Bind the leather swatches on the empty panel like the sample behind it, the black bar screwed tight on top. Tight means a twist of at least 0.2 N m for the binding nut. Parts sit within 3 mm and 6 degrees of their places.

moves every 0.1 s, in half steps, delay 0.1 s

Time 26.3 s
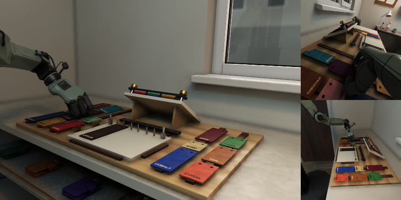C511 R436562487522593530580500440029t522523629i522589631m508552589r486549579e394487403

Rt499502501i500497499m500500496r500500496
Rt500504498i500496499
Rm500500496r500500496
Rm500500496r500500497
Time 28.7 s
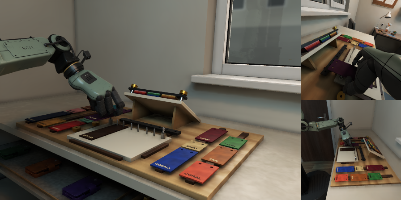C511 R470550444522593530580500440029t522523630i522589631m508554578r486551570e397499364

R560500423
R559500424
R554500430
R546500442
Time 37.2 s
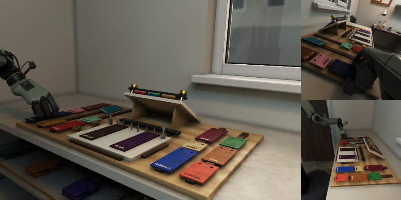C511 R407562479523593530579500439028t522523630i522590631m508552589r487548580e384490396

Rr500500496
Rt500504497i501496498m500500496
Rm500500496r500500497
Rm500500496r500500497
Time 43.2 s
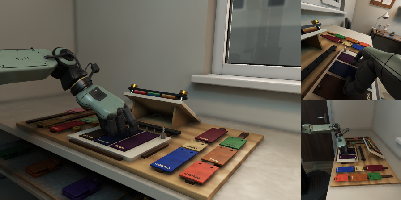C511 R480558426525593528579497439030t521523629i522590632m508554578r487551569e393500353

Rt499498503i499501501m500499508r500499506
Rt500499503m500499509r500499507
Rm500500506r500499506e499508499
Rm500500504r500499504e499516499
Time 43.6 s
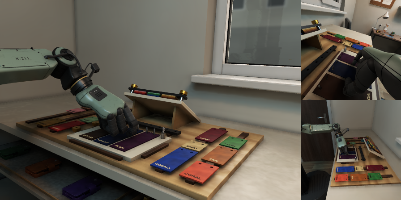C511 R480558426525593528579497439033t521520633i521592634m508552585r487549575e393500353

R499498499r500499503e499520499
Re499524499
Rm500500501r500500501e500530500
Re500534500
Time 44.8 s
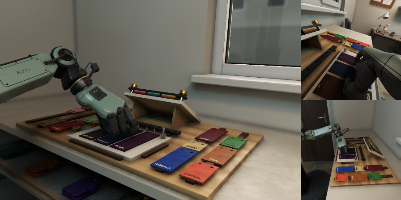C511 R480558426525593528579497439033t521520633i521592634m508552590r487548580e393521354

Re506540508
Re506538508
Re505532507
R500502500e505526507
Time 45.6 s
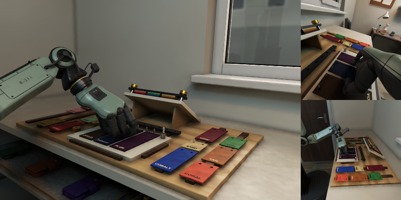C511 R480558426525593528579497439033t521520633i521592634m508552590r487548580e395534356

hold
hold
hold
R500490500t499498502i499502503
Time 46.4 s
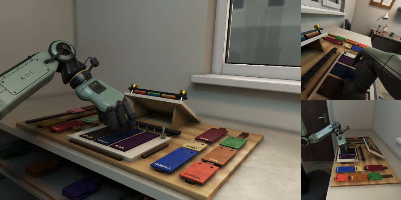C511 R479553428525593528579497439036t520518635i520594637m508552590r487548580e396535358

R473488573
R467496586
R463500593503498500500
R463500596
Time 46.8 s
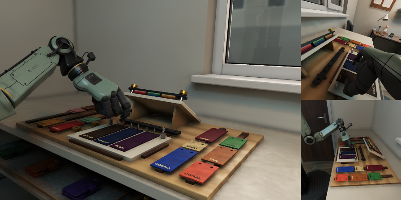C511 R473550444525593528579497438036t520518635i520594637m508552590r487548580e400533369

R463500596503498500500
R463500596504500501500
R463500593504500501500
R463500593503498500500
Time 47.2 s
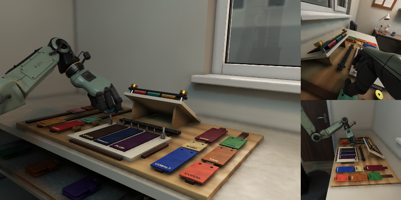C511 R464550465526592530579498438036t520518635i520594637m508552590r487548580e402530384

R462500594503498500500
R463498596504498501500
R465498594504498501500
R463500593503498500500
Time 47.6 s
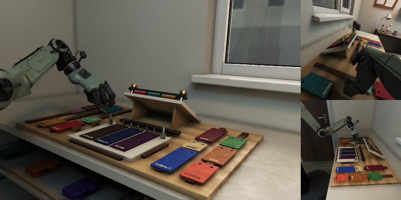C511 R456550487526591532579499439036t520518635i520594637m508552590r487548580e401523400

R462500594504498498500
R463498593
R466498590
R471500581504498501500
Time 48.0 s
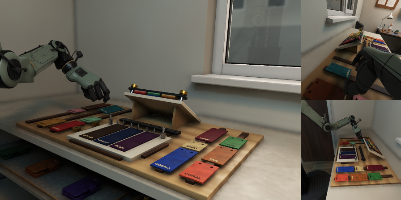C511 R448550508527590533580498439036t520518635i520594637m508552590r487548580e399512417

R473502573
R477508560
R480518547
R488524532
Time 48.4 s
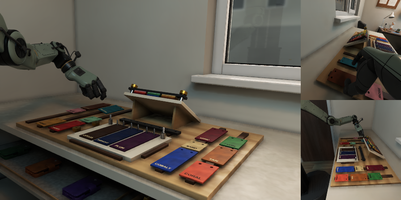C511 R442551523527590535580499440036t520518635i520594637m508552590r487548580e396498431

R495524514
R500520503
R500512500
R500506500
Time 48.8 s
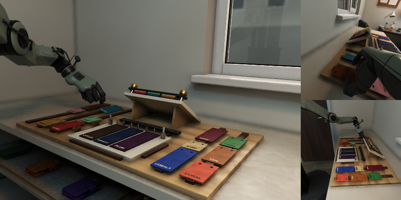C511 R441556526527590535580500440036t520518635i520594637m508552590r487548580e396491437

hold
hold
hold
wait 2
R503510503500502500500
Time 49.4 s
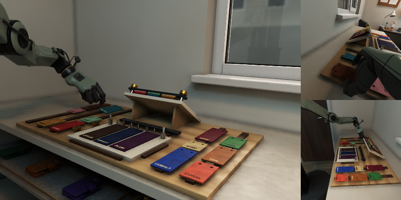C511 R441557526526590535580500440036t520518635i520594637m508552590r487548580e396491437

R506520502
R503520500
R500514500
R500508500
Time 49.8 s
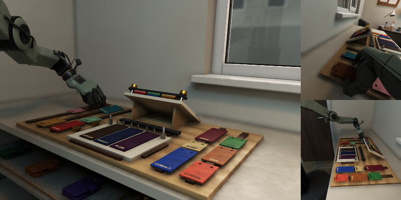C511 R442560526527590535579500439036t520518635i520594637m508552590r487548580e396488439

R500506500
hold
hold
hold
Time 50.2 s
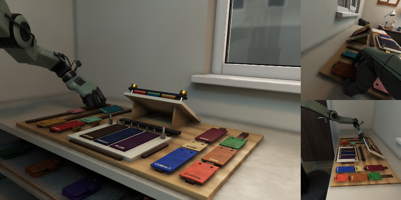C511 R442562526527590535579500439036t520518635i520594637m508552590r487548580e396486440

Rt501504494i501496495
Rt502505493i502495493
Rt501505495
Rt501504498i501496498
Rt500499502i500499500
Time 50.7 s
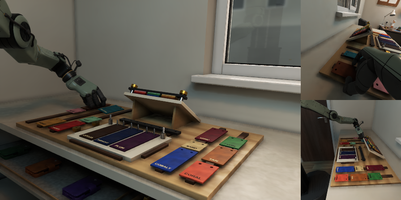C511 R442562526527590535579500439028t522523629i522590630m508552590r487548580e396486440

Rt499500502i500497499m500500499r500500499
Rt499502501i500495498m500499496r500500496
hold
Rt501504499m500500496r500500496
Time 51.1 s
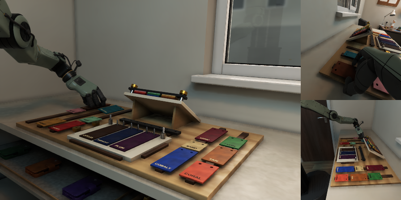C511 R442561526527590535579500439029t521522631i522588630m508552587r487548577e396486440

Rm500500496r500500497
Rm500500496r500500497
Ri500497500m500500496r500501497
Rm500500496r500501497
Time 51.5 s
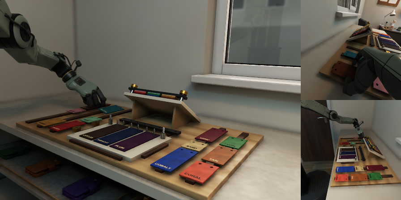C511 R442562526527590535580500439029t522522631i522588630m508552582r487548573e396486440

R500496500
R501490499t500504498m500501498r500501498
R501478499
R500466497
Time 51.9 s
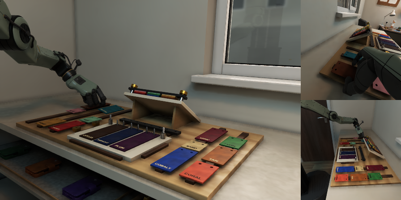C511 R442560526527590535579500439029t522523630i522589631m508552579r487550570e396488439

R504460490
R508466475
R512472465
R513478458
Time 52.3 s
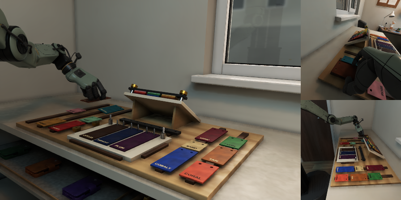C511 R443552522526590535580500439029t522523630i522589631m508553578r487550570e397495433

R518488444
R521498431
R525502421
R528502410
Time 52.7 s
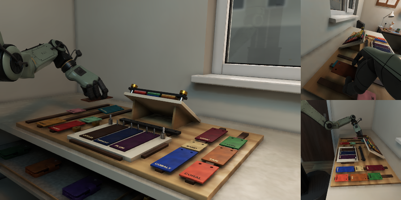C511 R447550509526590535580500440029t522523630i522589631m508553578r487550570e398508421

R531502405
R529502403i501495498m500501499r500501499
R529502403
R529500403
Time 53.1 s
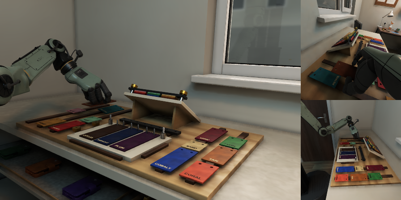C511 R453550488526590535580501440029t522523630i522589631m508553578r487551569e400521404

R531500405
R532502403499500499500
R529502403
R529502403
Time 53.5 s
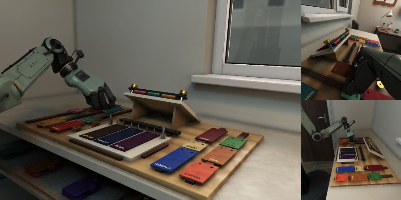C511 R460550467526590535580500440029t522523630i522589631m508554577r487551569e400529386

R530500409
R526500416
R523502429
R519502442
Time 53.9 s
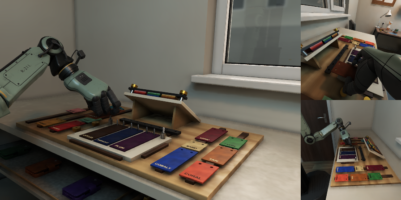C511 R466550447526590535580500440029t522523630i522589631m508554577r487551569e398533369

R513502455
R509502468
R506502481
R502504491
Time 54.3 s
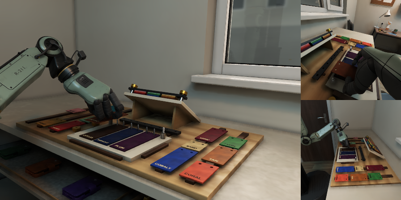C511 R469550438526590535580500440029t522523630i522589631m508554577r487551569e396534361

R501502499
hold
R500500500
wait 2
R500502500
R499508499
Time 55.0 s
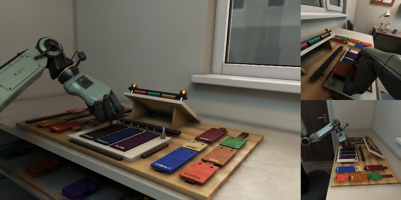C511 R469551437527590535580500440029t522523630i522589631m508554577r487551569e396535360

R498512496499500501500
R498514496
R499514499
R500514500
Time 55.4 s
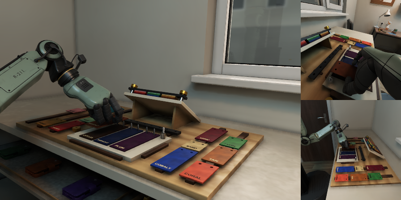C511 R469553437526590534580500440029t522523630i522589631m508554577r487551569e396535359

R500512500
R500512500
R500514500
R500516500
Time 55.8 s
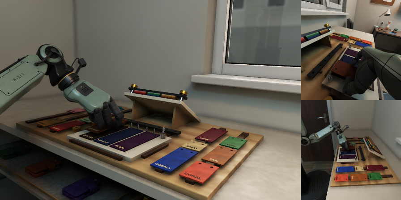C511 R469556437526590534580500440029t522523630i522589631m508554577r487551569e395535358

R500514500
hold
R499504499
hold
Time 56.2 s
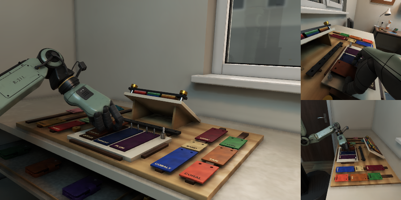C511 R469559437526590534580500440029t523523630i522589630m508554577r487551569e395535357

hold
R500496500t499502500i500498500
R500492500t499500500i500499500
Rt500499501i500501500
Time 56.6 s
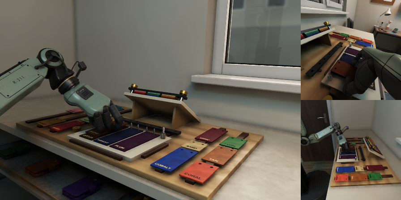C511 R469558437526590534580500440029t522523630i522589631m508554577r487551569e395535357

Rt499499502
Rt500498503i500502501
Rt499498503i499503504m500499505r500498504
R500498500t500499501m500500507r500498507
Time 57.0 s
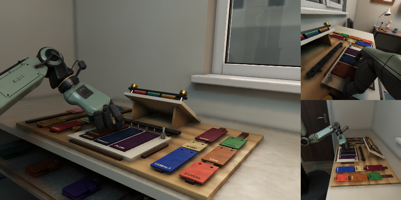C511 R469558437526590534580500440032t522521633i522590631m508554578r487551569e395535358

R500490500t498498502i498503505m500500507r500498508
R503478500m500500507r500499506
R515468498m500499505r500500504
R532466494r500500502
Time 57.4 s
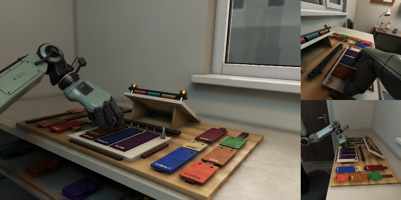C511 R469554437526590534580500440035t520519635i520594637m508553587r487548578e395535358

R556476494t501500501m500500502
R576488492499500501500t501500500r500500501
R590496489
R598498488497500500500
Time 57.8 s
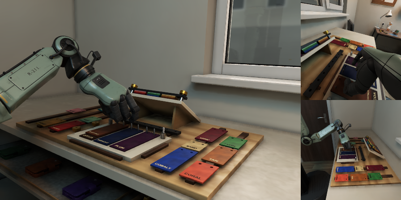C511 R483550435525591534580501440035t521519636i520594637m508553590r487549579e399534363

R600500487
R600500487497500500500
R600500487
R601500488497502500500
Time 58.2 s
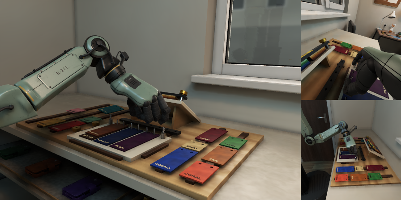C511 R505550432524592532580500440035t521519635i520594637m508553590r487549580e409532370

R601500488
R600500490
R598500488497500500500
R597500490
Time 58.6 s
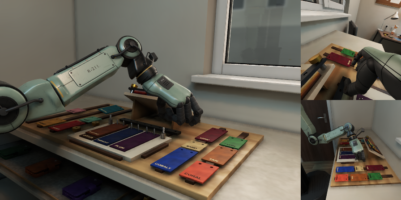C511 R527550430523592531580500440035t521519635i520594637m508553590r487549580e422528376

R591506500
R580512512
R558518525500500500500
R537520533
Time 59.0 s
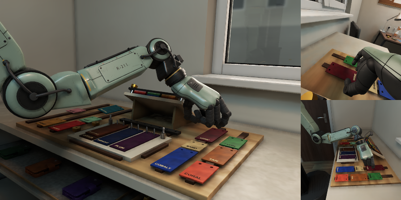C511 R546552431522593530580500440035t521519635i520594637m508553590r487549580e436521381

R520522529
R510520516
R502514507
R500508503
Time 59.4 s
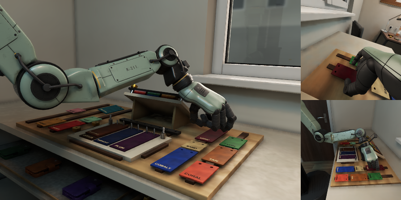C511 R550556435522593530580500440035t521519635i520594637m508553590r487549580e441517385

R499504501
hold
hold
R500500500
hold
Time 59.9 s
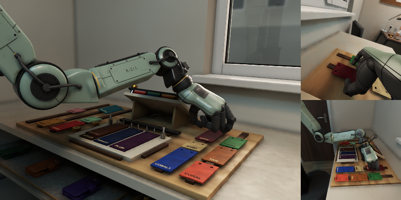C511 R550557436522593530580500440035t521519635i520594637m508553590r487549580e440517385

hold
R500512500
R501522499500502500500
R501522499
R500514500
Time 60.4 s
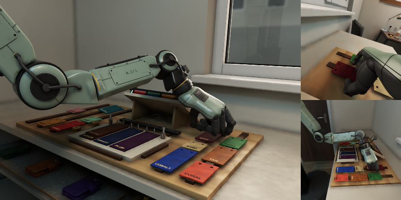C511 R551560435522593530580500439035t521519635i520594637m508553590r487549580e440517385

R500510500
R500506500
R500502500
hold
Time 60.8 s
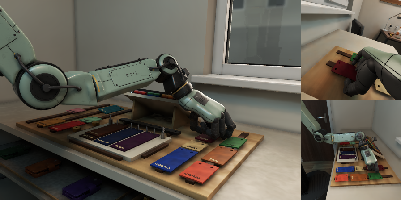C511 R551562436523593530579500439035t521519635i520594637m508553590r487549580e440517385

Rt501503494i501497494
Rt501505493i501495493
Ri501495495
Rt501504498i501496498
